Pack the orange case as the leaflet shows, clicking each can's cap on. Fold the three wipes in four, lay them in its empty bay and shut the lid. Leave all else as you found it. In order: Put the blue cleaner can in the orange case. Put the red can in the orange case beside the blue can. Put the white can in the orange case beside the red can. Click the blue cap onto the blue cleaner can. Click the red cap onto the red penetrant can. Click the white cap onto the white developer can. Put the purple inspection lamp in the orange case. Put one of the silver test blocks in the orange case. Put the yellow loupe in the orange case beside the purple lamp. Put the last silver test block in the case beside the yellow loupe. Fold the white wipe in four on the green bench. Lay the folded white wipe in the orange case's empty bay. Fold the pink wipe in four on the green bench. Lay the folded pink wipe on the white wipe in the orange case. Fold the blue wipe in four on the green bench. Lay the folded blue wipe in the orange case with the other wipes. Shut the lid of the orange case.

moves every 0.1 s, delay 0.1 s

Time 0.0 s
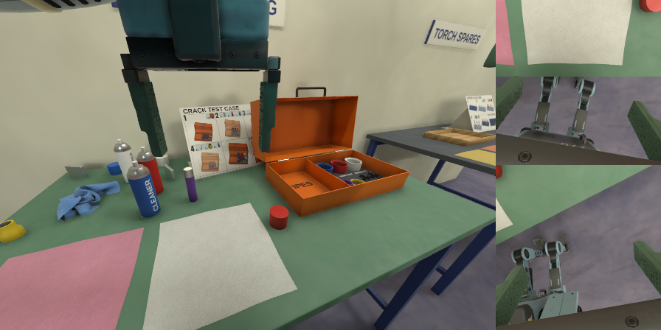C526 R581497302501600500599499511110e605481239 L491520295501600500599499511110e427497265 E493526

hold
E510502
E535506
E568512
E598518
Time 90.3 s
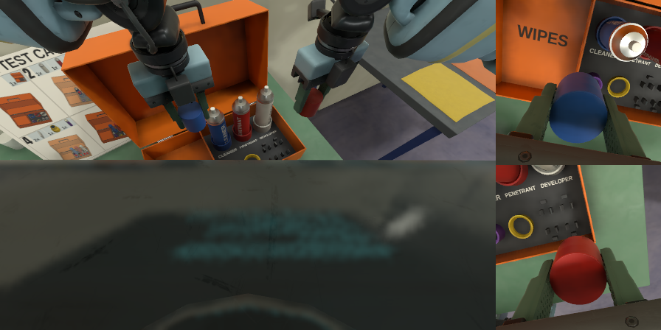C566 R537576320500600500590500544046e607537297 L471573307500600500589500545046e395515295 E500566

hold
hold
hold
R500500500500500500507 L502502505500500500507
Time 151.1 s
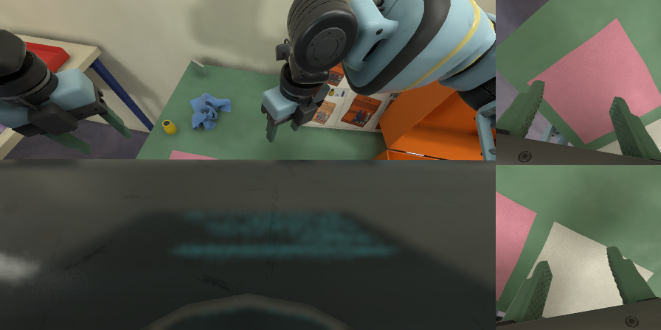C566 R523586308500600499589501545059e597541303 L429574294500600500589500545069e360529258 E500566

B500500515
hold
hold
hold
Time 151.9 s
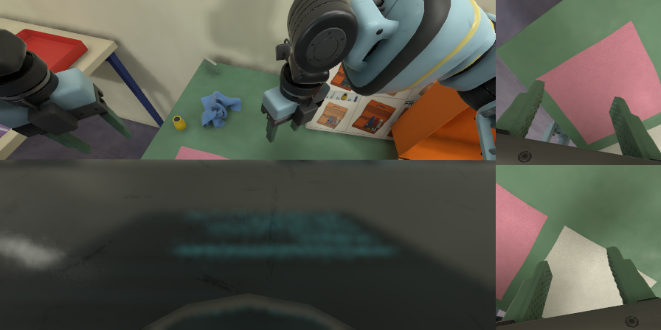C566 R524587309500600500590501545059e599541302 L429574296500600500589500545069e361529261 E500566

R508509527500505500500 L506518526500503500500
R510511534500506500500 L507522533500504500500
R511511537500507500500 L507524536500505500500
R511511537500507500500 L507524537501505500504
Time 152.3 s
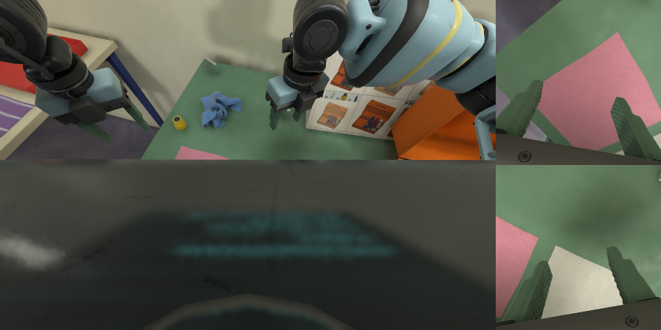C566 R528591322500600499593501536059e600544301 L432583308500600499592500540072e366531269 E500566

R511511538501507500500 L508525537501505500500e515504524
R511511537501507500500 L508525537501505500500
R511511537500507500500 L507524536501505500500
R511511537500507500497e494501503 L507524537501505500503
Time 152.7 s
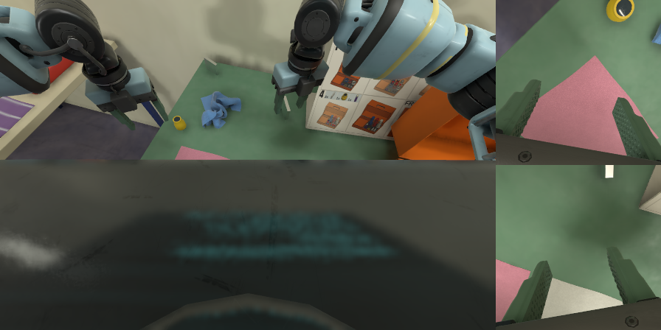C566 R534596338500600499596500526059e599546301 L436594324500600499595500533076e373534280 E500566

R511511537501506500500e492500504 L507524537501505500500
R511510537501506500500 L507523535501504500500
R509509530501505500500 L506519529501504500500
R506506521501504500500 L504514521
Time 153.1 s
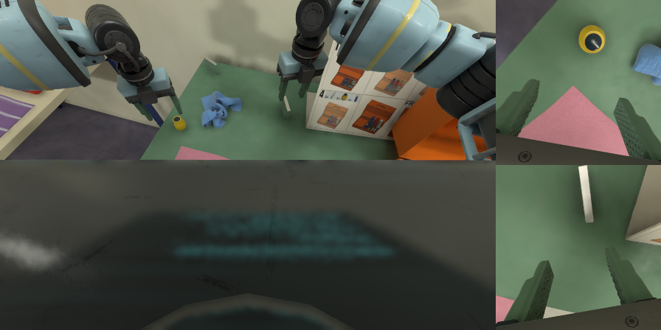C566 R539601353500600499598500518056e595547303 L439603339500600500596500526079e381538288 E500566

R502503510 L502506511500501500500
R500501503
R500500500
L500500500501500500500
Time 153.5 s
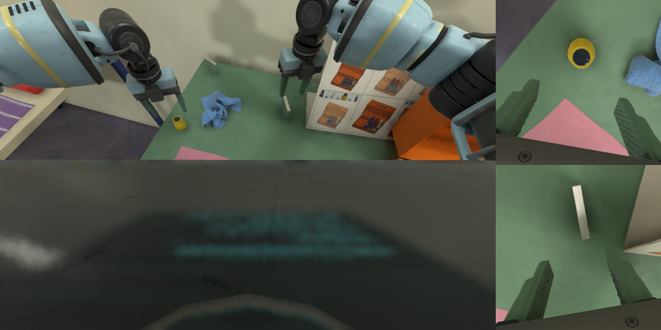C566 R539601356500600500599500516056e594547303 L439605342500600499597500525079e383539290 E500566

hold
hold
R500504503500501500497 L499504502500500500497
R501509507500501500490 L498508505500500500492
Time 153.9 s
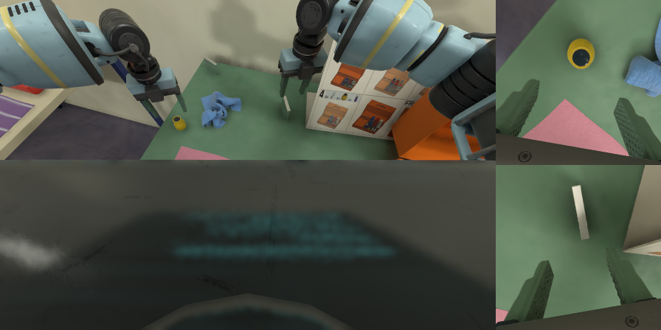C566 R539602356500600500599500516053e594547303 L439606342500600500597500525076e383539290 E500566

R501515512499502500500 L497514509
R501518515500502500493 L496518511500500500495
R501521515500502500500 L496520511
R502521513500502500500 L496519509500500500497
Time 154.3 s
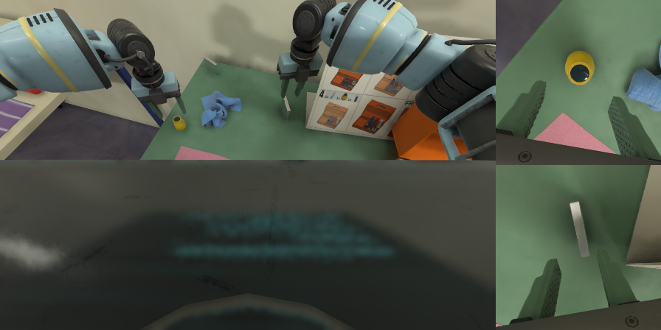C566 R540609362500600500599500513039e589551304 L438613346500600500597500525066e385543292 E500566

R501523509 L497520506e505506504
R500524505500501500496 L499521503
R500525502 L500522501
R500523501e497508498 L499522500500501500497
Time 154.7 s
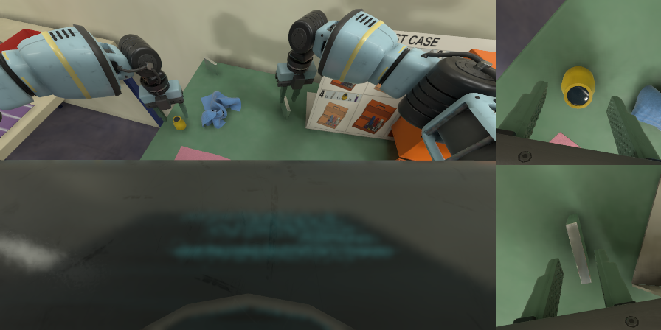C566 R541620364500600499599500512035e586556305 L437622348500600500597500525063e387546293 E500566

R500520500e498506498 L499518500
R500514500 L500513500
R500508500 L501507500
hold
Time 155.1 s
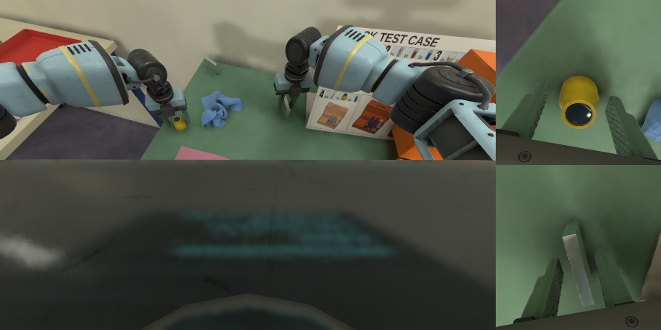C566 R541626365500600499599500511035e585558304 L437628348500600500597500525060e388549294 E500566

hold
hold
R499500500500500500494 L500500500500500500494
hold
R500500500500500500494 L500500500500500500494
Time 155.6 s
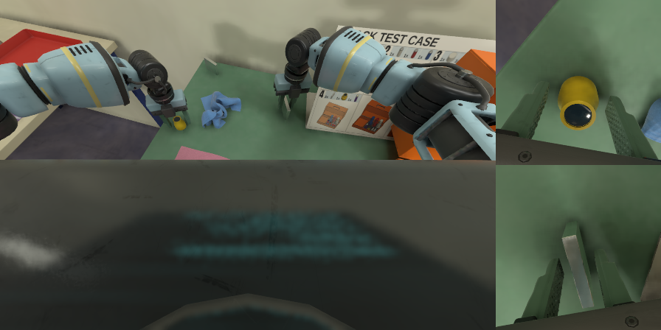C566 R541626365500600499599500511028e585558304 L437628348500600500597500525057e388549294 E500566

L500500500500500500494
R500500500500500500494 L500500500500500500494
L500500500500500500494
R500500500500500500494 L500500500500500500494
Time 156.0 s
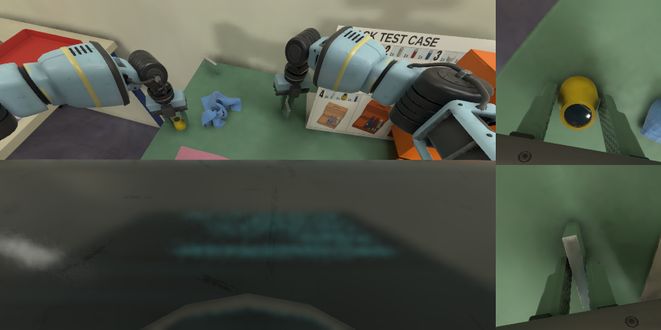C566 R541626365500600499599500511016e585558305 L437628348500600500597500525045e388549294 E500566

L500500500500500500494
R500500500500500500496 L500500500500500500494
hold
L500500500500500500494
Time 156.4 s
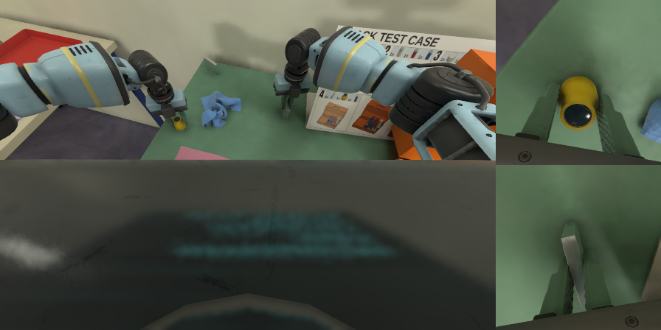C566 R541626365500600499599500511012e585559304 L437628348500600500597500525039e388549294 E500566

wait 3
R500494499 L500494500
R500487497 L500488500
R500478496501500500500 L500480501500499500500
R501473494 L500476500
R501470492 L500474499
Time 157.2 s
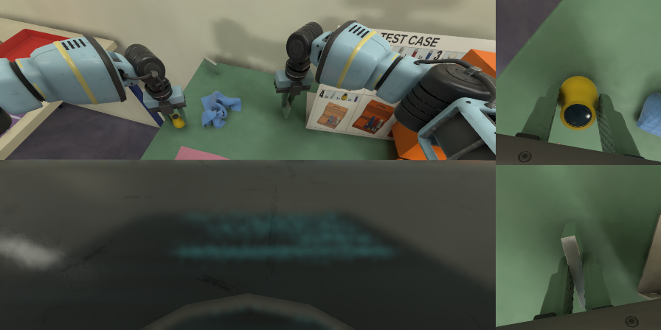C566 R541620363500600500599500512012e588555304 L437622348500600500597500525039e387546293 E500566

R502471488500499501500 L501475497500499500500
R504472481e520485495 L503476494500496500500
R506472473 L505478490500494500500
R507472469 L507480486500492500500
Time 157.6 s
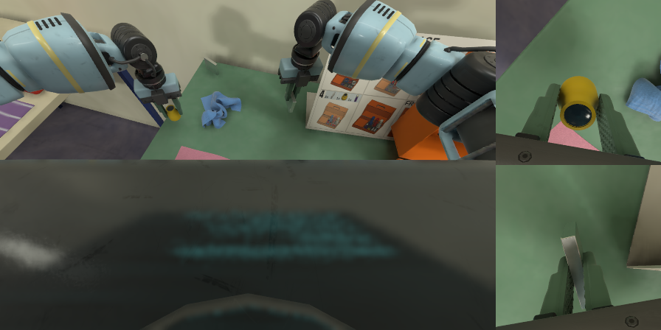C566 R542607357499600501599500512012e597549302 L438611346500600500596500529039e384541292 E500566

R507473467 L508481484500491500500
R510475467 L508481483500491500500
R515478467499501499500 L508481483500491500500
R522483467499503499500 L508481484500491500500
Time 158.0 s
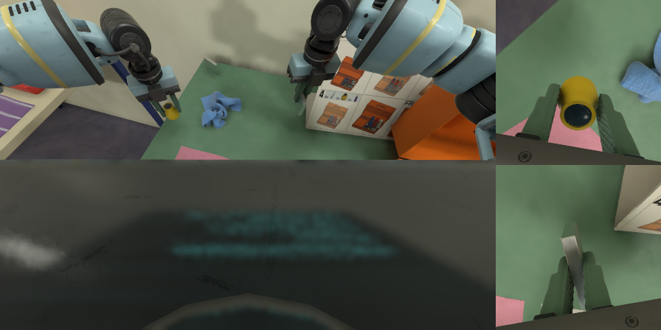C566 R544597345499600501599501512012e605546298 L441604340500600500592500540039e383539290 E500566

R528486467500505500500 L508481483499491500500e497488497
R532489467500506500500e535493473 L508481483500491500500
R533491467499506500500e534492470 L508480483500491500500
R533491467499505500500 L508480484500491500500
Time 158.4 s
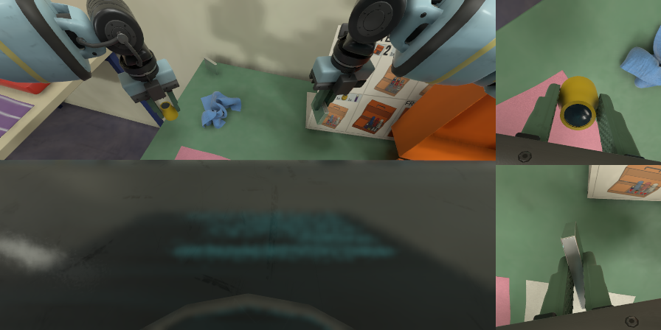C566 R556590328500600501600500505012e622542285 L444594332500600501585500553039e381533288 E500566

R534491467499505500500 L508482485499491500500
R534491467499505500500 L506486487499493500500
R534491467500506500500 L505489491500495500500
R534491467500506499500 L502494495
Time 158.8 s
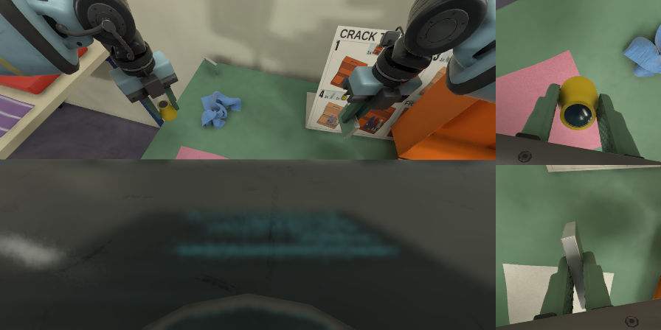C566 R569587316499600500600501498012e632541274 L447588327500600500578500562039e380530288 E500566

R535492468500505499500
R536494470499504500500
R537496472499504500500
R538498473499504500500
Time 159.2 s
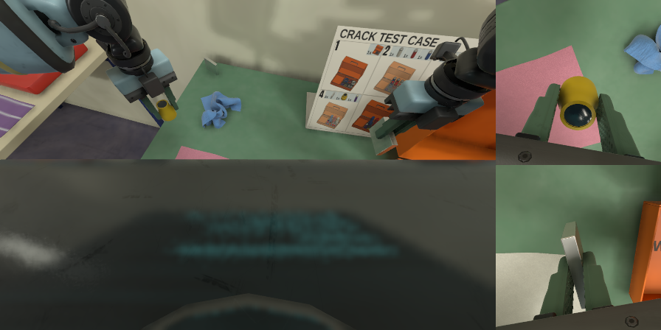C566 R586583300499600501600501490012e644539248 L448586325500600500577500564039e380530287 E500566

R539499474500504499500
R539500473500504499500
R539500473499504500500
R540499474499503500500e498499448
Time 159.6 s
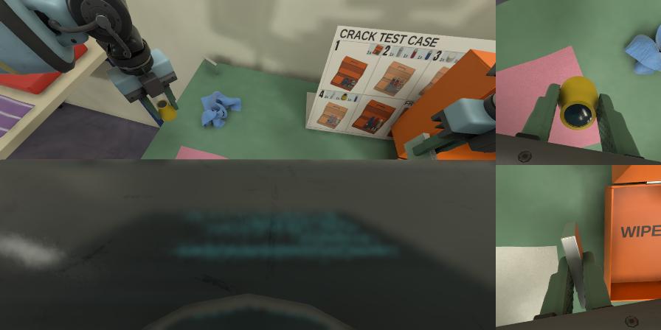C566 R602583288500600501599500484012e646538223 L448586325500600500577500564039e380530287 E500566

R540499475500503499500e495501449
R540499474500504499500e492501450
R539499474500504500500e489500455
R539499474499504500500e488500459
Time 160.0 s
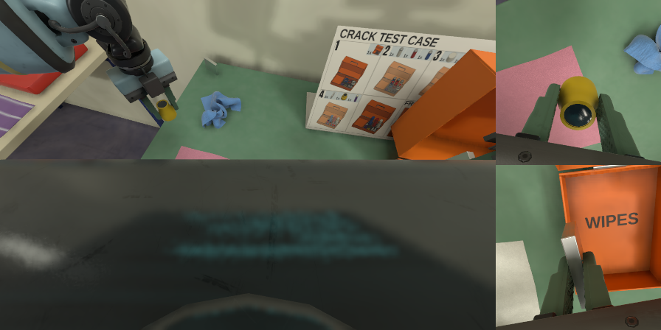C566 R619583276499600501598501479012e643538202 L448587325500600500577500564039e380530287 E500566

R539499474499504499500e487500463
R540499474500503499500e486501467
R540499474500503499500e486501470
R540499474500504500500e487500475
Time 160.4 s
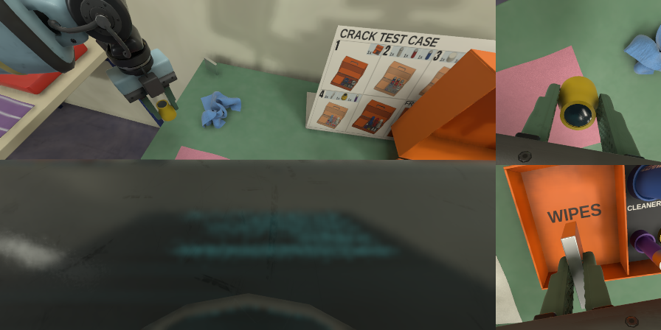C566 R636582264499600501597501474012e637538187 L448586325500600500577500564039e380530287 E500566

R539499475499504500500e489500481
R540500476e490501483
R540503477500501499500e492501488
R540504478500501499500e494501491
